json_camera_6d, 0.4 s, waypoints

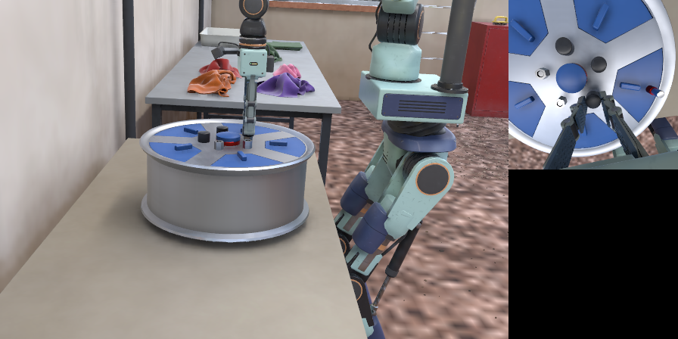R -13 -111 1377, -5 94 33, -9 -34 94, 28. Base. Camera 567, 5 -94 -33
{"arm": {"position": [-0.013, -0.111, 1.377], "rotation": [-0.995, -0.014, -0.102, -0.091, -0.336, 0.938], "gripper": 0.028}, "base": [0.000, 0.000, 0.000]}

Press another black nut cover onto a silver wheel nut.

{"arm": {"position": [-0.013, -0.094, 1.382], "rotation": [-0.994, -0.021, -0.104, -0.091, -0.331, 0.939], "gripper": 0.000}, "base": [0.000, 0.000, 0.000]}
